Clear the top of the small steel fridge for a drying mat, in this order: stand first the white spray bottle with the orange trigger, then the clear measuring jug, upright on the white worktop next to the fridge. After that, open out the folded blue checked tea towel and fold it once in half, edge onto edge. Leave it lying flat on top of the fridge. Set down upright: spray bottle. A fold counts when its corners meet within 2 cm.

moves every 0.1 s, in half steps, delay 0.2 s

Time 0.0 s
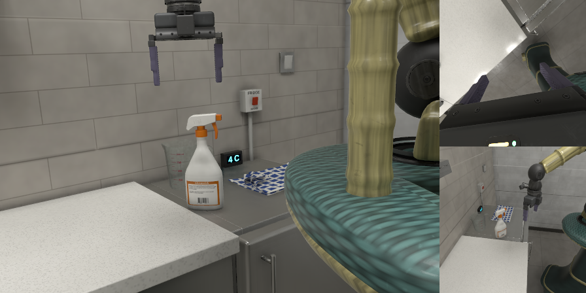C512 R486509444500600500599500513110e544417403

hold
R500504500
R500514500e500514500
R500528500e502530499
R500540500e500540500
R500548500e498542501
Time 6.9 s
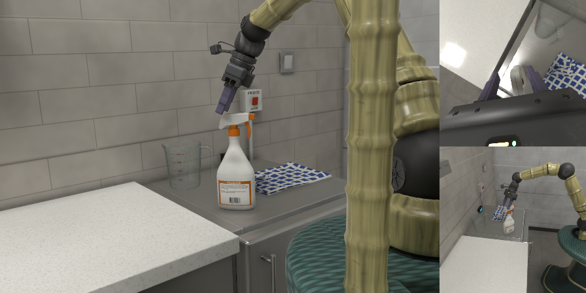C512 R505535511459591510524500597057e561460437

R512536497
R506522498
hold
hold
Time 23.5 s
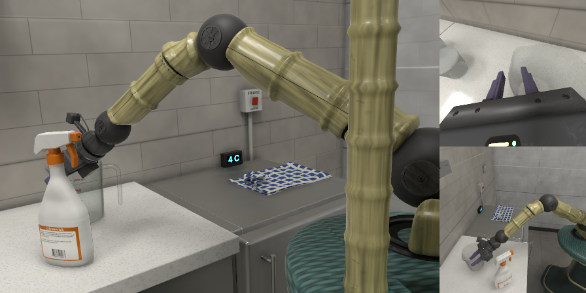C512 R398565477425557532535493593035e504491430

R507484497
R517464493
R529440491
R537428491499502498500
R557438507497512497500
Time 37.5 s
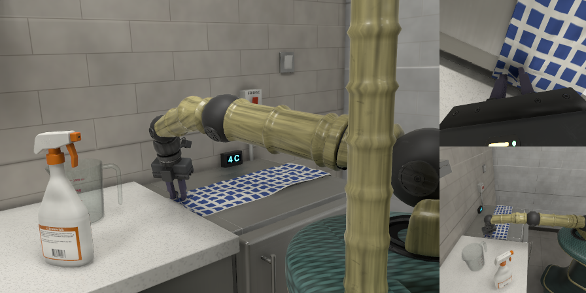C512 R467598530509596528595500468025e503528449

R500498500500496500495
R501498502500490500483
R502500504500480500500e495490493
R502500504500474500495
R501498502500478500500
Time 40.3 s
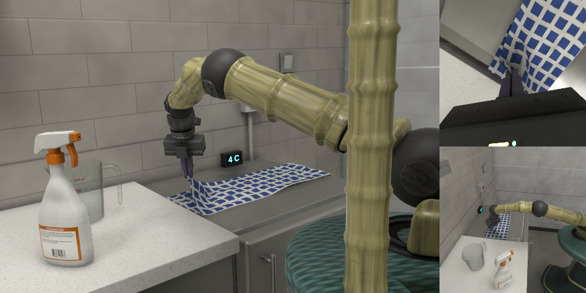C512 R479578527503596527598503479002e506499440

R569446468497528510500
R570454461498528512500
R572460454498528512500
R568468449499526513500e531434453
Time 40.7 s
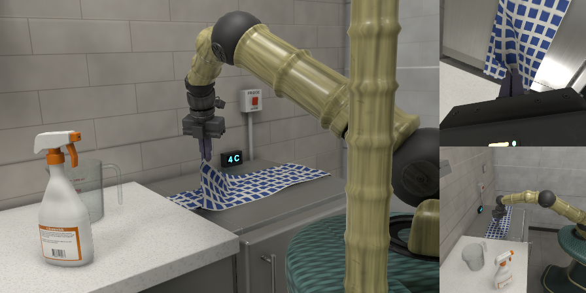C512 R494566521501597525591509459002e513482433

R562482440501526513500
R553496429501528513500
R542514423501528513500
R532530420503524512500
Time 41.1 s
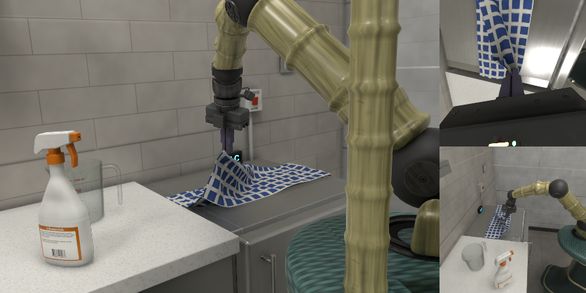C512 R508560509496597525579518442002e520468422

R523538419504522509500
R517542420504522509500
R513546426505522511500
R512548433504520509500
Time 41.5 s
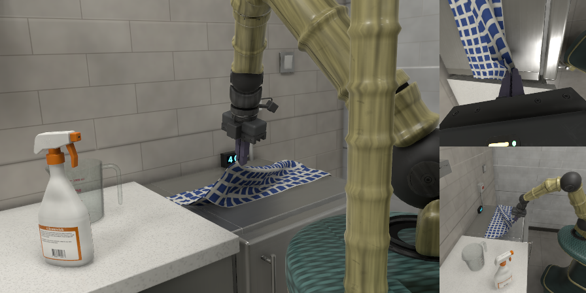C512 R514567491493596529565526429002e525461413

R505548442503518507500
R499546449503516507500
R498540462504512505500
R498532473503508503500
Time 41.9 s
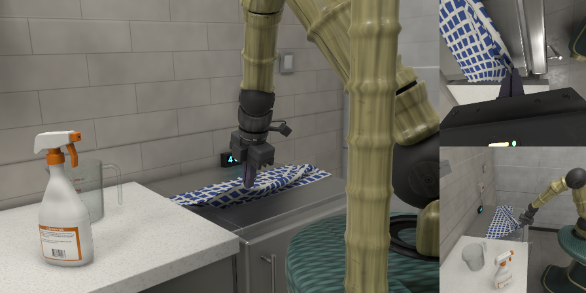C512 R516578477491594533553533421002e530458414

R497530476502506504500
R495534472504508505500
R493542466504510505500
R490542465504510505500
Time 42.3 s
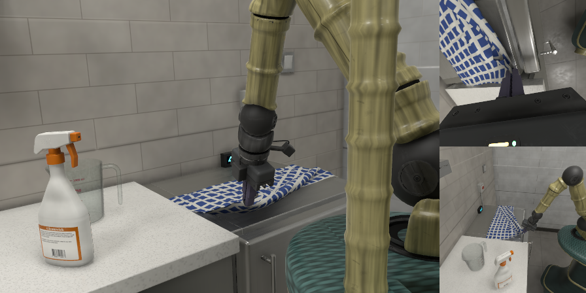C512 R515585471491593536546536419002e538459424

R490536470504508505500
R494522481502506504500
R499510492
hold
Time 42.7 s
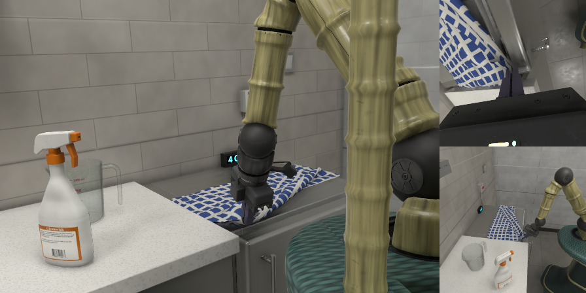C512 R514593464491591540540540417002e538464433

hold
hold
hold
R500500500502500499524
hold
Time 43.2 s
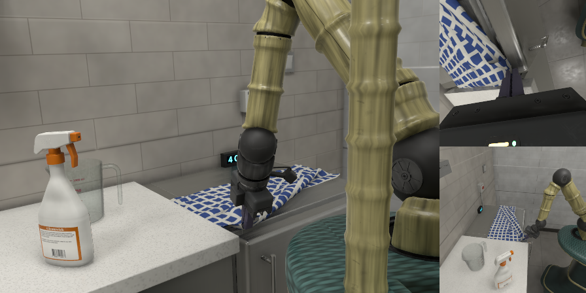C512 R514594464491591540539540417002e538465433

hold
R500498500
hold
hold
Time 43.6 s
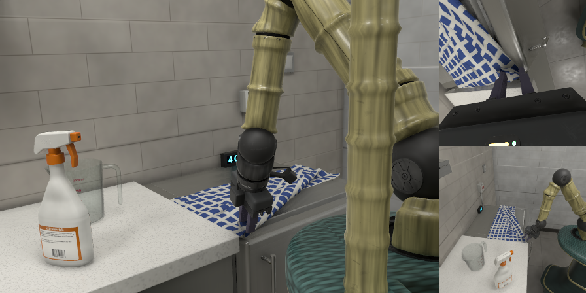C512 R513594464491591540539541417026e537465433

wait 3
R513500488498500501500
R526498479497498497503
R539486478497496493500
R543476483496494491505
R533474497496496491500
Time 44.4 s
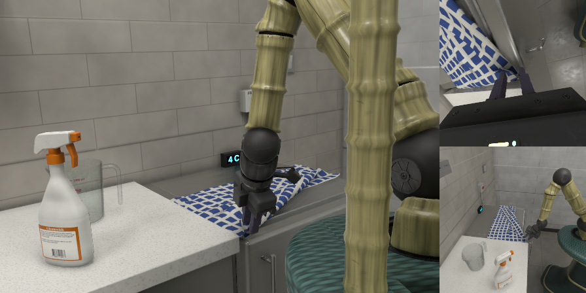C512 R517593461492592539541539417029e540462432

R520474513496496491500
R510476520496496491500
R509476522497496493500
R512476519497494493500
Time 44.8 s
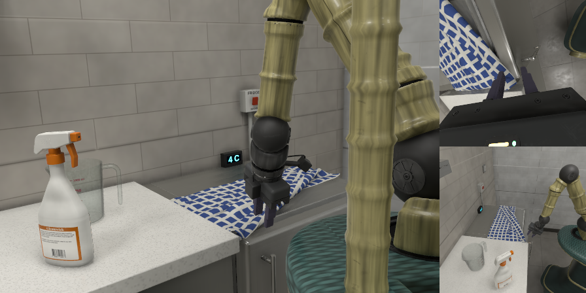C512 R524588462497593536546533418034e540457423

R511476521500494494503e469494456
R507480527502494495500e494496485
R509486533501496493500e522498517
R514490533500496494500
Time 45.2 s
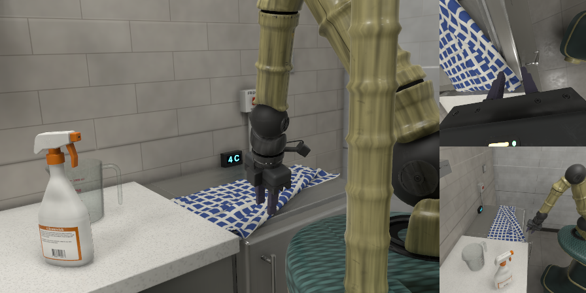C512 R525583466500594535551530419037e536456416

R512490530500494494500
R510490530501494493500
R511490532501494493500
R515492552501492491500
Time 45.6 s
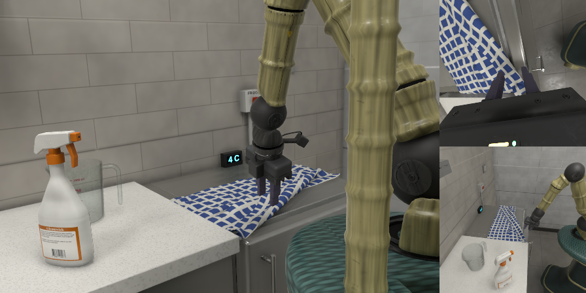C512 R528581473503594535555528421037e543456422

R524498585503488486500
R530502611506484483504
R530504617507482484500
R530502617508480484500e511538560
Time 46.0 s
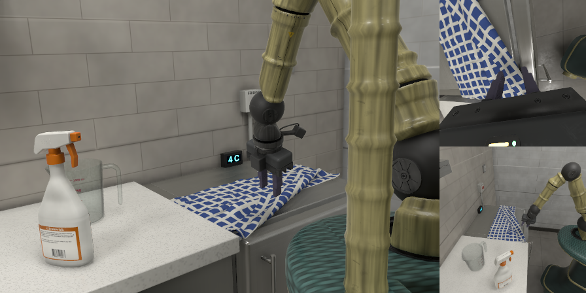C512 R532580488509592537563524426037e548460432

R532502616508480482500e510540556
R528502618508482482504e513544558
R531502619508482482500e515548559
R531500619508482482500e516550556
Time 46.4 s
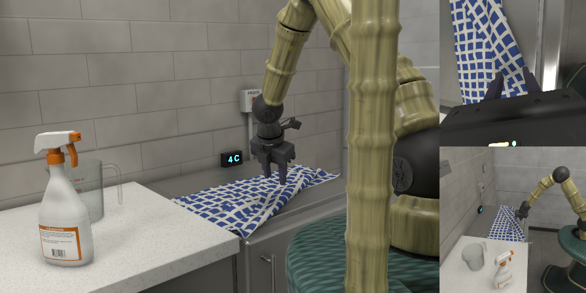C512 R539581514515589543576518437045e552469446

R529500620508482482500e518556555
R528502618508482482504e518560555
R528504618508480482500e518566555
R526508612509482485500e517570552
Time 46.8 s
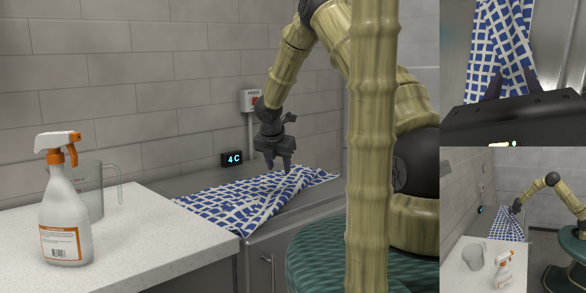C512 R545581540521585549585509448049e556481458

R525512604508486488500e514574546
R522516592506488489500
R518520577508490493500
R514522568507490495500
